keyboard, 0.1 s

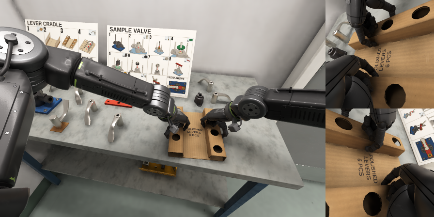R 187 448 348, 8 99 -9, -66 12 74, 43, tips 8 2 99, 13 77 100, 5 37 62, -8 34 55, -18 33 50. L 52 448 339, -10 99 -7, -81 -12 -58, 43, tips 10 -1 100, 13 -77 101, 5 -37 62, -9 -34 55, -18 -33 50. Base. Camera 1348, 0 69 72, 100 0 0

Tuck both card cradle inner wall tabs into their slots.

R> f1 w1 x15 L> f1 x15
